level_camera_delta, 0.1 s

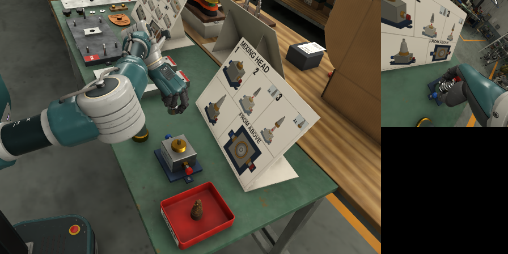R -11 570 673, 0 100 0, 86 0 -51, 24, tips 15 27 124, 23 66 125, 6 67 125, -10 43 56, -22 42 51. Camera 723, 5 70 71, 100 -7 0

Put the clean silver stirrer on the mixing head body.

R515502447500519500485t501520494i499492498m500490496r500500500l501499501
